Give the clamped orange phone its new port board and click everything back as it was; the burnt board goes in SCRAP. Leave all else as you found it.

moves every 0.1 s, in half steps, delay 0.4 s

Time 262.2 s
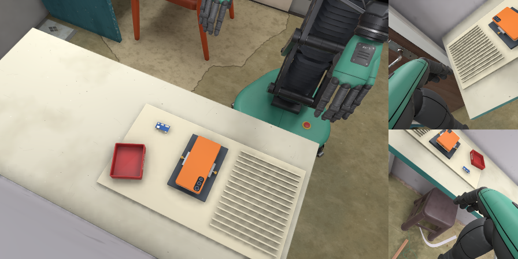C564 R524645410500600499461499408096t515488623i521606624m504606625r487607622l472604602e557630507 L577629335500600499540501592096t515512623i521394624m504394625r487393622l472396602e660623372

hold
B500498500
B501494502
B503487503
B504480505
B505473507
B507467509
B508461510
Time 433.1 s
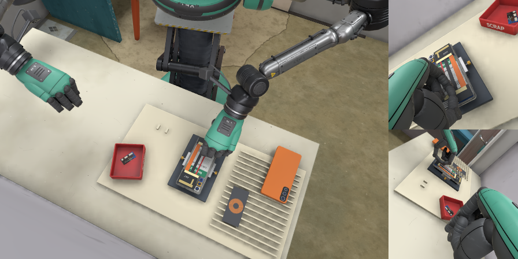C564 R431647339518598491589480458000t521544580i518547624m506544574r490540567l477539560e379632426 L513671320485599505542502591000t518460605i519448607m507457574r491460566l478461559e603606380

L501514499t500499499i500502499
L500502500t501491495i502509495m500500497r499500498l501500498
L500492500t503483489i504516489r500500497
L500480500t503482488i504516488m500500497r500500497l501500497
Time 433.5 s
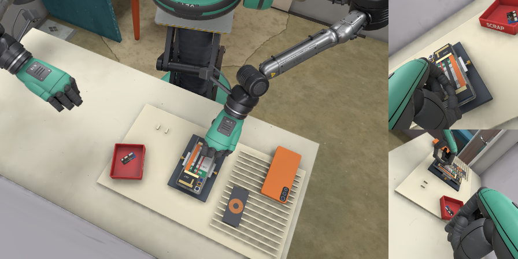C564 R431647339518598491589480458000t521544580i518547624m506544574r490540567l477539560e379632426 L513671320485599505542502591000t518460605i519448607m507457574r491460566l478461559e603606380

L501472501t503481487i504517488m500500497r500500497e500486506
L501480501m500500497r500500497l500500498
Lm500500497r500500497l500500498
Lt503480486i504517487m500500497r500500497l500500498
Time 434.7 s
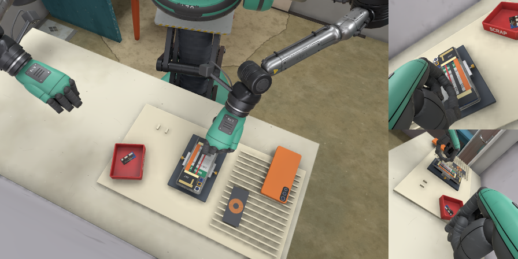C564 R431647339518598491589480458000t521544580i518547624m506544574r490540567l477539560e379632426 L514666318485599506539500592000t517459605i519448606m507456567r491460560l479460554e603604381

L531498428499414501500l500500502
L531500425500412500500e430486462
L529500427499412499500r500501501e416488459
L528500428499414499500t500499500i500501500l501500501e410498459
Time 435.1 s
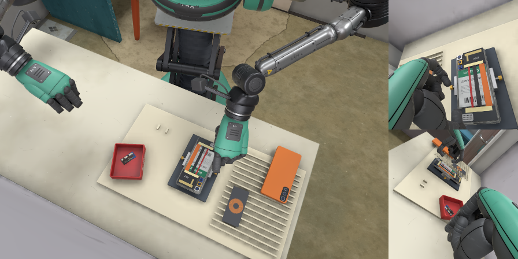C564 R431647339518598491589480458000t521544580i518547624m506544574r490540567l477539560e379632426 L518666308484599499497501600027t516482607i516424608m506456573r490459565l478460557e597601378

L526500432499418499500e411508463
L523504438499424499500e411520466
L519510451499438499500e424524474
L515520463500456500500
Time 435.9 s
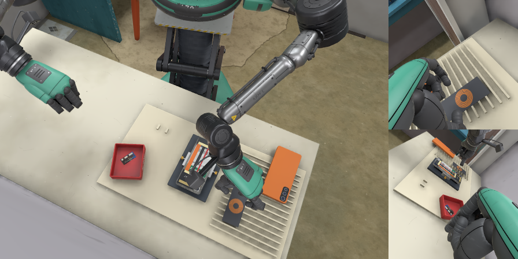C564 R431647339518598491589480458000t521544580i518547624m506544574r490540567l477539560e379632426 L529668282493599485411501545027t516482607i516424608m506456574r490460567l479460559e566604363

hold
hold
L500506503501494499500
L500512503503490500500
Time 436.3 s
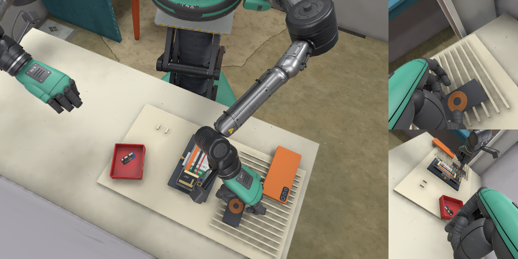C564 R431647339518598491589480458000t521544580i518547624m506544574r490540567l477539560e379632426 L530673281493598484410501543027t516482607i516424608m506456574r490460567l479460559e565607362

L499514504503492500500
L499510501503494500500
L500510500
L500510500500500500500
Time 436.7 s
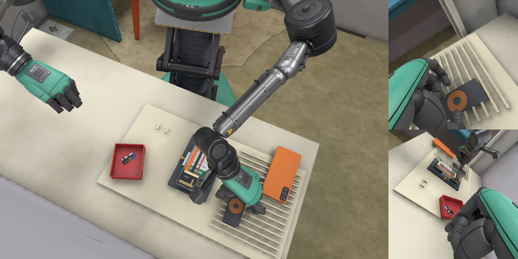C564 R431647339518598491589480458000t521544580i518547624m506544574r490540567l477539560e379632426 L530674281494599485408501540027t516482607i516424608m506456574r490460567l479460559e563608362

hold
hold
hold
Lt501495500i500505500
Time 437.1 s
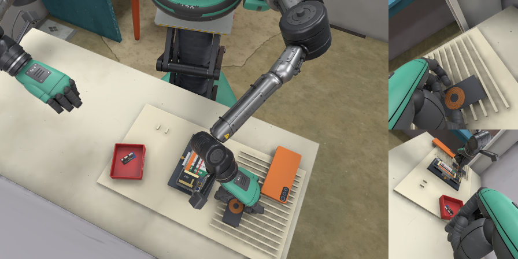C564 R431647339518598491589480458000t521544580i518547624m506544574r490540567l477539560e379632426 L530676281494599485407500537027t516482607i516424608m506456574r490460567l479460559e562609361

hold
Li501505500
Lt500501500i500501500
Lt500499499i501503499m500500497r500500498l500500498
Li500503499r500500497
Lt500498499m500500497r500500497l500500497
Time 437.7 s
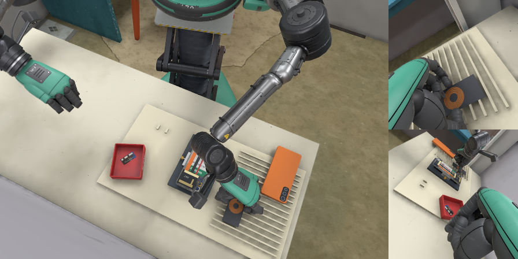C564 R431647339518598491589480458000t521544580i518547624m506544574r490540567l477539560e379632426 L530676281494599485407500538023t516479607i516427608m506456574r490460567l479460559e562609361

L500498500t500497499i500503499m500500497r500500497
L500496500m500500497r500500497l501499498
L500492500t500498500m500500497r500499498
L500490500l500500499
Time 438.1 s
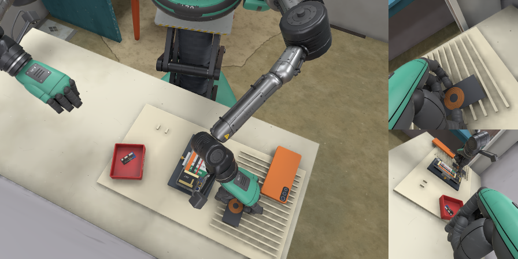C564 R431647339518598491589480458000t521544580i518547624m506544574r490540567l477539560e379632426 L530676281494599485407500537023t517480606i517428607m506456572r490460564l479460557e562609361

L501488501r500499499
L501486501
L500484500
L500488500
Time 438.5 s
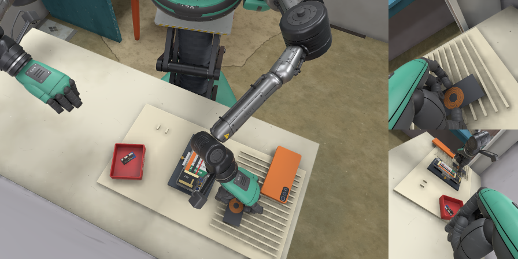C564 R431647339518598491589480458000t521544580i518547624m506544574r490540567l477539560e379632426 L530675281494599485407500538022t517479607i517428607m506456568r490460561l479460555e562609362

L500492500
hold
hold
hold
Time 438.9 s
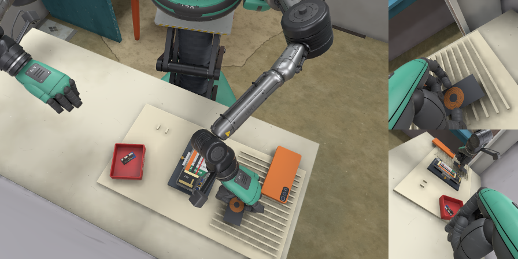C564 R431647339518598491589480458000t521544580i518547624m506544574r490540567l477539560e379632426 L530673281494599485407500537022t517479607i517428607m506456568r490459561l478460555e563608362

L500482503
L494464508e501478507
L478462529500502500500e501466510
L457474556500504500500
L437488581501506499500
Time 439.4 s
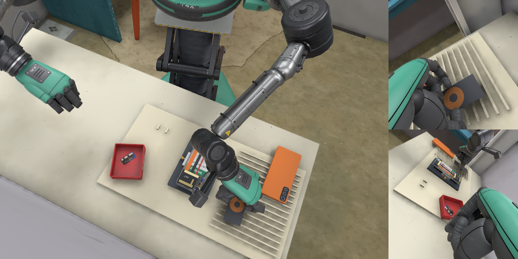C564 R431647339518598491589480458000t521544580i518547624m506544574r490540567l477539560e379632426 L530672281494599485407500537022t517479607i517428607m506456568r490459561l478460555e563607362

L424494594503508500500
L425500595503510500500
L434502584503508500500e482480507
L453512560e477490503
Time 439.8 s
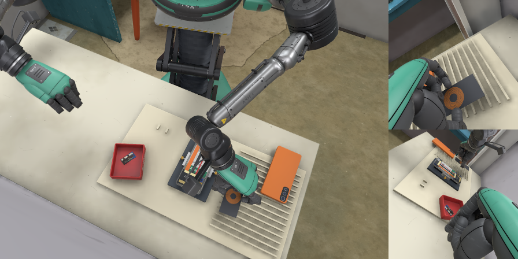C564 R431647339518598491589480458000t521544580i518547624m506544574r490540567l477539560e379632426 L524666289494599485408500539022t517479607i517428607m506456568r490459561l478460555e563601364

L471518536500502500500t500498499
L487516515
hold
hold
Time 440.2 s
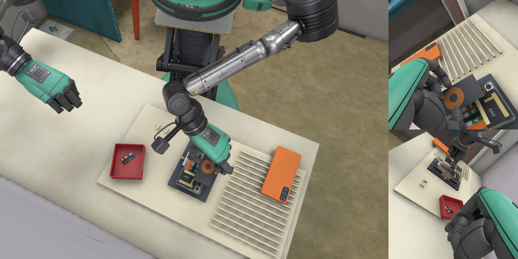C564 R431647339518598491589480458000t521544580i518547624m506544574r490540567l477539560e379632426 L509666307494599486410500544022t517479607i517428607m506456568r490459561l478460555e560598365

hold
L500502500
L500504500
L500506500
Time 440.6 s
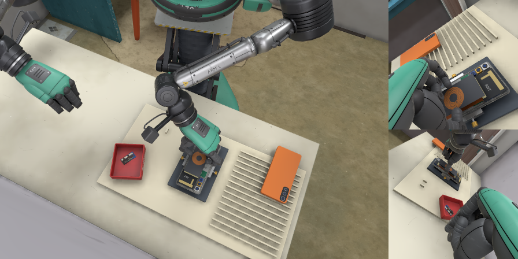C564 R431647339518598491589480458000t521544580i518547624m506544574r490540567l477539560e379633426 L506669310494599486411501545022t517479607i517428607m506456568r490459561l478460555e559598365

L500506500500502500500
hold
L501504501
L501504501
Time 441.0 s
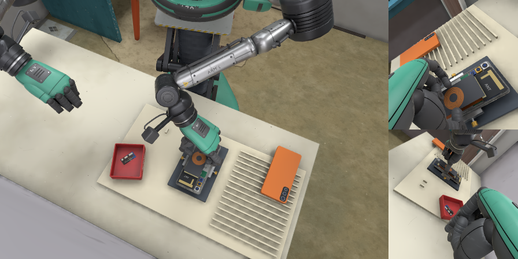C564 R431647339518598491589480458000t521544580i518547624m506544574r490540567l477539560e379633426 L506669310494599486411500545022t517479607i517428607m506456568r490459561l478460555e559599365

L500506500
hold
hold
Lm500500501
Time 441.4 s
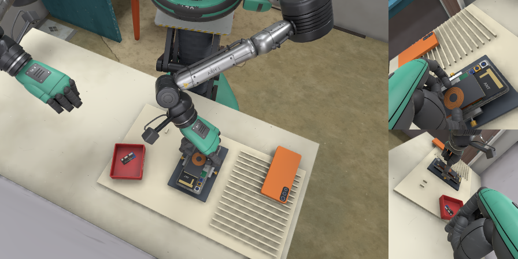C564 R431647339518598491589480458000t521544580i518547624m506544574r490540567l477539560e379633426 L506670310493599487411500546022t517479607i517428607m506456568r490459561l478460555e560599364

Lt500499500i500502500m500500502r500500501l501500501
Lt500501500i500499500m500500504r500500502l501501503
Lt500503500i500497500m500500505r500499504l500501504
Lt499503500i499496500m500500504l500501504
Li499496501r500500502l500500502
Lm500500501
